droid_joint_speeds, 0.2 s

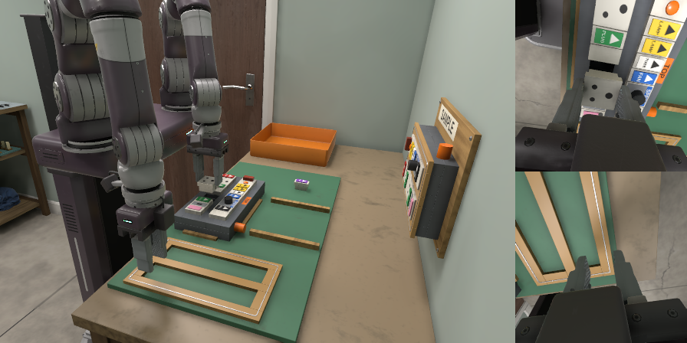R joints 31 18 33 120 1 10 -32, 294 -332 83, 0 1 -100, 0 -100 -1, 33. L joints -48 8 42 109 -1 22 138, 262 -31 113, 0 1 -100, 100 0 0, 44. Torso joints 718. Base. Camera 630 -747 481, -28 87 -40, 95 32 3

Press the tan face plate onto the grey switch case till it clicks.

[0.00, 0.00, 0.00, 0.00, 0.00, 0.00, 0.00, 0.65, 0.00, 0.00, 0.00, 0.00, 0.00, 0.00, 0.00, 0.64, 0.000, 0.000, 0.000, 0.00]
